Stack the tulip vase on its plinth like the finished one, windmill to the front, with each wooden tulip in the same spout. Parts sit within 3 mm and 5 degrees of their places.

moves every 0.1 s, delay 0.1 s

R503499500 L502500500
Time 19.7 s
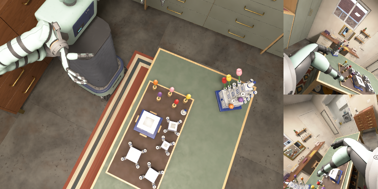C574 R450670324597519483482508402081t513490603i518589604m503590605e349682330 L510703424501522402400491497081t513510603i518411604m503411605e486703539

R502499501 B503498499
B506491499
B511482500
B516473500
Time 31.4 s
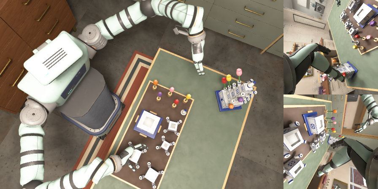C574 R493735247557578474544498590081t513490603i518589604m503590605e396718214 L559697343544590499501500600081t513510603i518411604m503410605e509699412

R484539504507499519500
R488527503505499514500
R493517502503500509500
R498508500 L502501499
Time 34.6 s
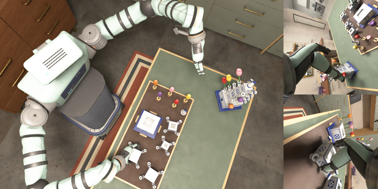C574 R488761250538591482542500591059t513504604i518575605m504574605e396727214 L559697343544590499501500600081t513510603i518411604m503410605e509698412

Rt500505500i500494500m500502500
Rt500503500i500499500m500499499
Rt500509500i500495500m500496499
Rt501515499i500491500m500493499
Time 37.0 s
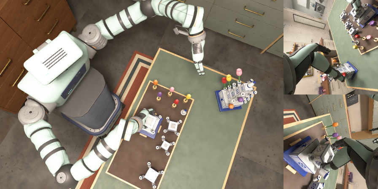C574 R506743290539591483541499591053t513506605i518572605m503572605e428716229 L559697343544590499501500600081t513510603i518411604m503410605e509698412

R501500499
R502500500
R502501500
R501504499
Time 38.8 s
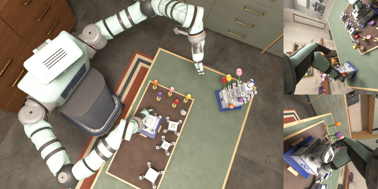C574 R506747290539591483541499591053t513507604i518572605m503572605e428718228 L559697343544590499501500600081t513510603i518411604m503410605e509698412

hold
Rt501515499i499490500
Rt500506500i500496500m500498500
Rt500499500i500501500m500501500
Rt500499500
Rt500498500i500502500m500502500
R501502498t500498500i500502500m500503500
Rt500496500i500504500m500504500
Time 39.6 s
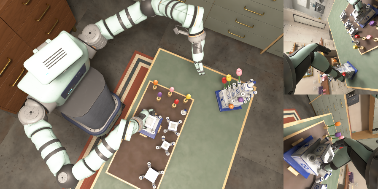C574 R506747290539591483541499591058t513504605i518574605m503575605e428718228 L559697343544590499501500600081t513510603i518411604m503410605e509698412

hold
R501501499
hold
R501500499
R501492499
R501482497
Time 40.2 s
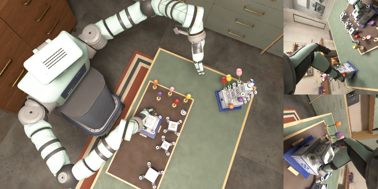C574 R506747290539591483541499591064t513501605i518577605m503578605e428718229 L559697343544590499501500600081t513510603i518411604m503410605e509698412

R502480487500501500500
R502484473500502500500
R502495460500502500500
R503505451500503499500e478501485
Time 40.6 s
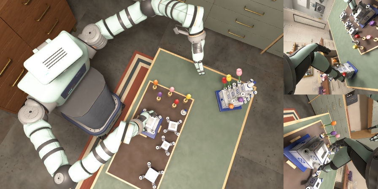C574 R506739280538591482543499590064t513501605i518578605m503578605e424715226 L559697343544590499501500600081t513510603i518411604m503410605e509698412

R504509447499503499500
R503511446499503499500
R503510447499503499500
R503510448499504499500
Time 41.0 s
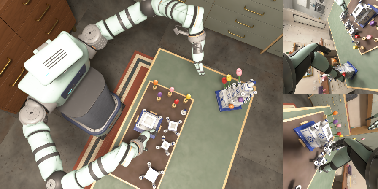C574 R507742259539590480546499589064t513501605i518578605m503578605e417719221 L559697343544590499501500600081t513510603i518411604m503410605e509698412

R504510449499504499500
R504510450499503500500
R503510454499503500500
R503509461499503499500
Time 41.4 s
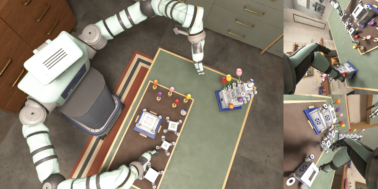C574 R508747235539589477551500586064t513501605i518578605m503578605e413723219 L559697343544590499501500600081t513510603i518411604m503410605e509698412

R502511474
R502515486499501500500
R502512493
hold
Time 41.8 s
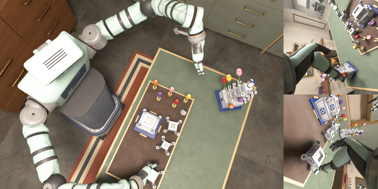C574 R509751228539589476553500585064t513501605i518578605m503578605e413726219 L559697343544590499501500600081t513510603i518411604m503410605e509698412

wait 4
R502501499
hold
hold
R502507499t500502500i500498500m500498500
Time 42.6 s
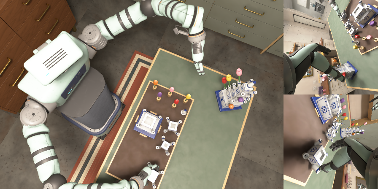C574 R509751228539589476553500585064t513501605i518578605m503578605e413726219 L559697343544590499501500600081t513510603i518411604m503410605e509698412

R502514499t500503500m500499500
R502518499t500509501i500494501m500497500e492502497
R502519499t500502500i500498500m500499500
R502517499t500507500i500495500m500497500
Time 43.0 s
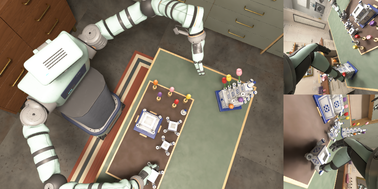C574 R509757228539589476553500585057t513505605i518574606m503576605e413728219 L559697343544590499501500600081t513510603i518411604m503410605e509698413

R502513499t500497500i500502500m500499500
R501507499i500502500
R501503499m500501500
hold
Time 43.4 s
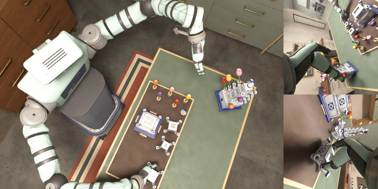C574 R509761228539589476553500585058t513504605i518575606m503575605e412730219 L559697343544590499501500600081t513510603i518411604m503410605e509698413

hold
Rt500500499i500498500m500497500
Rt500505499i500493500m500491500
Rt500510500i500490500m500490500
Rt500505500i500496500m500495500
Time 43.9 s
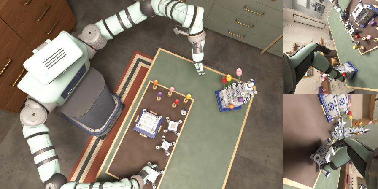C574 R509761228539589476553500585047t513508605i518568606m503568605e412730219 L559697343544590499501500600081t513510603i518411604m503410605e509698413

Rt500505500i500501500m500502500
Rt500505500i500497500m500498500
Rt500511499i500492499m500495499
Rt501515498i499487498m500491498
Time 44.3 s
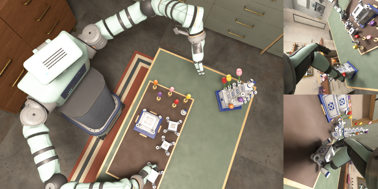C574 R509761228539589476553500585046t513510605i518569606m503569606e412730219 L559697343544590499501500600081t513510603i518411604m503410605e509698413

R502500498t501515498
R502493499t501517498i500488499m500492499
R501485501
R500479509
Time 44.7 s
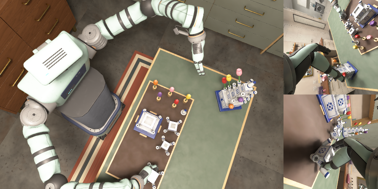C574 R509756229539589476553500585045t513509605i518567606m503567605e413728219 L559697343544590499501500600081t513510603i518411604m503410605e509698413

R500476518500499500500
R500477530500498500500
R499479540500497500500
R499480544500497500500
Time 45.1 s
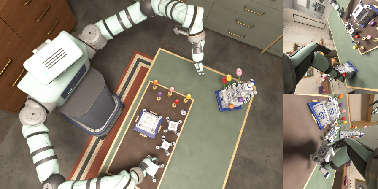C574 R508746244540589477550500587045t513509605i518567606m503567606e413722219 L559697343544590499501500600081t513510603i518411604m503410605e509698413

R499480546501497500500
R499479546501497500500
R499479546500497500500e508478506
R499479546500497500500
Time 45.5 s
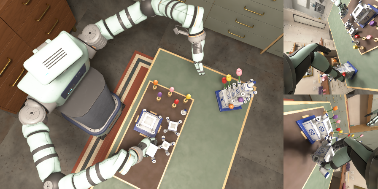C574 R507737262541589478547500588045t513509605i518567606m503567606e418715222 L559697343544590499501500600081t513510603i518411604m503410605e509698412

R499479546501497500500
R499480544501497500500
R499483540500497500500
R499492534500497500500
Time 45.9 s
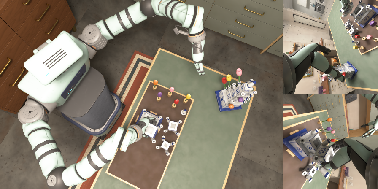C574 R506728284542589480543501590045t513509605i518567606m503567606e425708228 L559697343544590499501500600081t513510603i518411604m503410605e509698412

R499502525501498500500
R500510513
R501513504
R501509499
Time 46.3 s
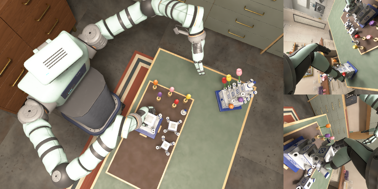C574 R506731290542589481542500591045t513509605i518567606m503567606e428709230 L559697343544590499501500600081t513510603i518411604m503410605e509698412

hold
hold
hold
R501501499
R501503500499499501500
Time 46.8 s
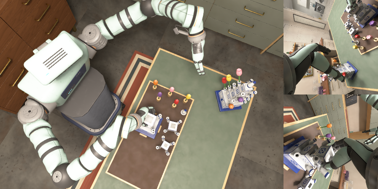C574 R506732290542589481542500591045t513509605i518567606m503567606e428709230 L559697343544590499501500600081t513510603i518411604m503410605e509698412

R501504501
R501504501499499501500
R501504500
R501505499
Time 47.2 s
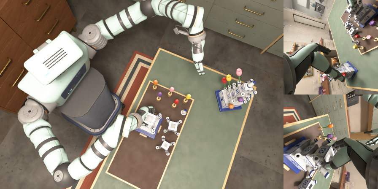C574 R506734290541589480540502591045t513509605i518567606m503567606e429709230 L559697343544590499501500600081t513510603i518411604m503410605e509698412

R501506499
R501505499
R501505499
R501506499
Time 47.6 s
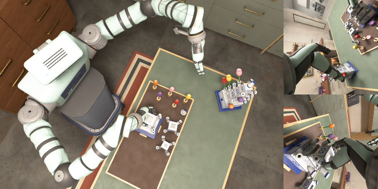C574 R506736290541589480540502591045t513509605i518567606m503567606e429711230 L559697343544590499501500600081t513510603i518411604m503410605e509698412

R501506499
R501506498
R501505498t499518497i499490498m501494498
hold
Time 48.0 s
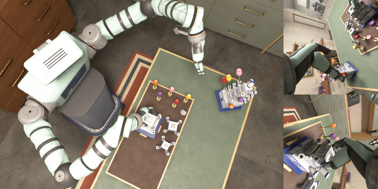C574 R506738290541589480540502591045t513509605i518567605m503567605e429712230 L559697343544590499501500600081t513510603i518411604m503410605e509698412

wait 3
Rt501513498i500492499m500495499
Rt500504500i500497500m500498500
Rt500499500i500501500m500501500
Rt500499500i500502500
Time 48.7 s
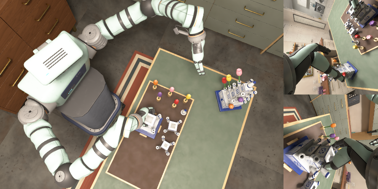C574 R506738290541589480540502591047t512508604i518567605m504568605e429712230 L559697343544590499501500600081t513510603i518411604m503410605e509698412

Rt500499500i500502500m500502500
R501501499t500498500i500502500m500503500
Rt500496500i500505500m500505500
Rt500497500
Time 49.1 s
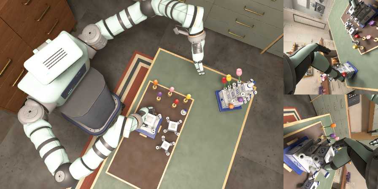C574 R506738291541589480540502591054t512505604i518572605m504572605e429712230 L559697343544590499501500600081t513510603i518411604m503410605e509698412

Rt500499500
hold
R501499498
R502490498
R505482498500500501500
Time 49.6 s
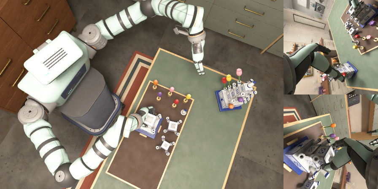C574 R506736290541589480540502591057t512504604i518574605m504574605e429711230 L559697343544590499501500600081t513510603i518411604m503410605e509698412

R519484496501497502500
R535491493502494504500
R547499491502492505500
R552505489502492504500
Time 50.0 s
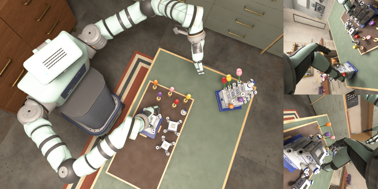C574 R516731289537591484535502594057t512504604i518574605m504574605e438711239 L559697343544590499501500600081t513510603i518411604m503410605e509698412

R548517490503492503500
R539529492502494503500
R526535494501497502500
R515535496500498500500
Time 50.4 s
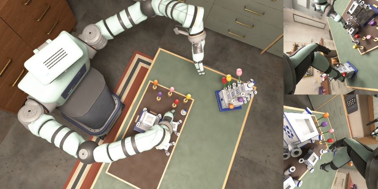C574 R534740286533594492524500597057t512504604i518574605m504574605e450717256 L559697343544590499501500600081t513510603i518411604m503410605e509698412

R508529497
R504522498
R503513498
hold
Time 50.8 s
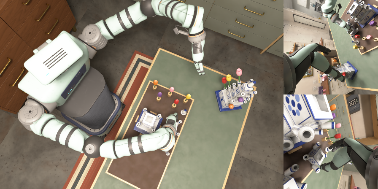C574 R536751286533594492523500597057t512504604i518574605m504574605e451722256 L559697343544590499501500600081t513510603i518411604m503410605e509698412

hold
hold
hold
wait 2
R503501497
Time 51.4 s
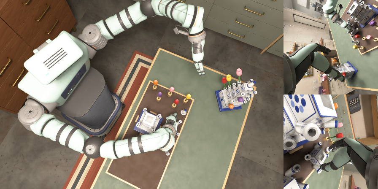C574 R536751285533594492523500597057t512504604i518574605m504574605e451722256 L559697343544590499501500600081t513510603i518411604m503410605e509698412

hold
hold
hold
R503507499t500502500i500499500m500499500e496498493
R503514499500501501500t501508500i500495500m500498500
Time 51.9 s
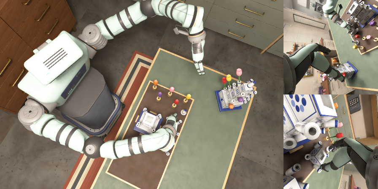C574 R537752285533594492523500597056t512505604i518574605m504574605e450722256 L559697343544590499501500600081t513510603i518411604m503410605e509698412

R503518498t500502500i500499500m500499500
R503519498t500508500i500495500m500497500
R502517498t500499500i500501500m500499500
R502512499
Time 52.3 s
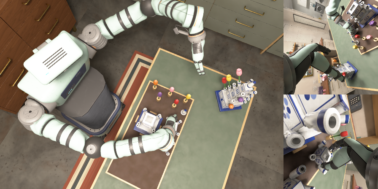C574 R537759285532594492524501597047t513511605i518570605m504571605e450726256 L559697343544590499501500600081t513510603i518411604m503410605e509698412

R502507499i500501500
Rt500498500
hold
R503501498
hold
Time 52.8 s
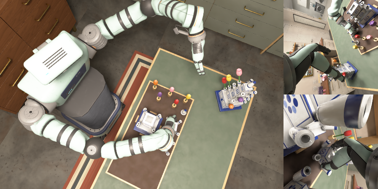C574 R536761285532594492524501597050t513508605i518571605m504571605e450727256 L559697343544590499501500600081t513510603i518411604m503410605e509698413

Rt500503500i500497500m500497500
Rt500508500i500492500m500492500
Rt500502500i500499500m500499500
Rt500507499i500496499m500498499
Rt501512498i500493499m500497499
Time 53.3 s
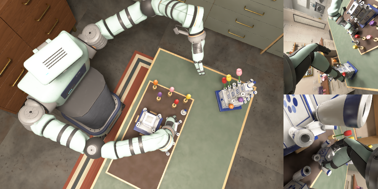C574 R536761285532594492524501597041t513514604i518566605m504567605e450727256 L559697343544590499501500600081t513510603i518411604m503410605e509698413

Rt501517497i499489499m500493499
R503500498
R503493498t501515497i499488498m500494499
R502485499t501516497
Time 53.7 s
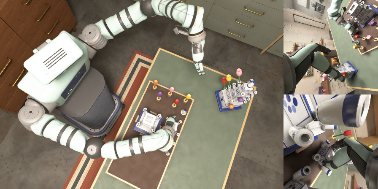C574 R537759285532594492524501597037t513515604i517565605m504565605e450726256 L559697343544590499501500600081t513510603i518411604m503410605e509698413

R501476499
R501468498i500489498
R498461498501501500500
R494456499501502500500
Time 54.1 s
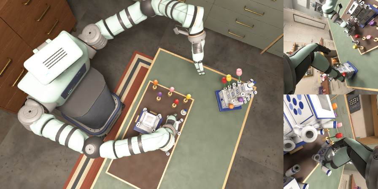C574 R535743286532594492525500597037t513515604i518564605m504565605e450719256 L559697343544590499501500600081t513510603i518411604m503410605e509698413

R487454500500502500500e489471483
R481455501500503500500e482471477
R472461503500505500500
R465468504500507501500
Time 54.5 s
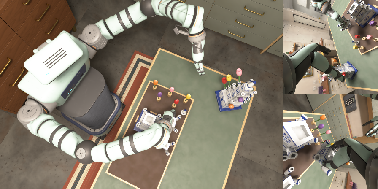C574 R526726287533594490530500596037t513515604i518564605m504565605e444708248 L559697343544590499501500600081t513510603i518411604m503410605e509698412

R462475504501507501500
R462482504501506501500
R468492503500506501500
R476503502500505501500
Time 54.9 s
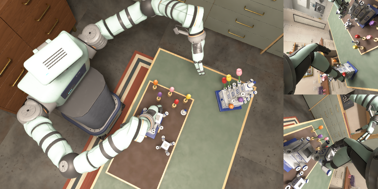C574 R510717289531594486539501592037t513515604i518564605m504565605e433702237 L559697343544590499501500600081t513510603i518411604m503410605e509698413

R486510501
R495513500
R500509499501500500500
hold
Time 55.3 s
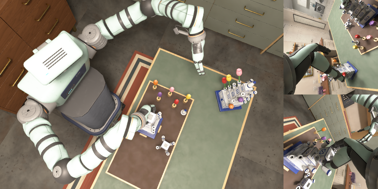C574 R506721290531594486542500591037t513515604i518564605m504565605e431703234 L559697343544590499501500600081t513510603i518411604m503410605e509698412

R501501499
hold
hold
hold
R501502499
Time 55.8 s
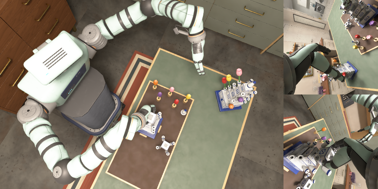C574 R506721290531594486541500591037t513515604i518564605m504565605e431703234 L559697343544590499501500600081t513510603i518411604m503410605e509698412

R501503499
R501504499
R502504499500499501500
R502504499
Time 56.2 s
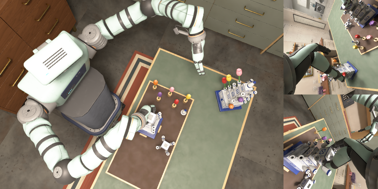C574 R506723290530594486541500591037t513515604i518564605m504565605e431704234 L559697343544590499501500600081t513510603i518411604m503410605e509698412

R501505499
R500505499
R501505498
R501506498t500516497
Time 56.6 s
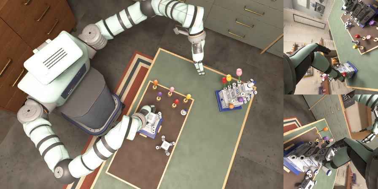C574 R506725290530594486541501591037t513515604i518564605m504565605e431705233 L559697343544590499501500600081t513510603i518411604m503410605e509698412

R501506499
R501506499
R501506499
R501505498
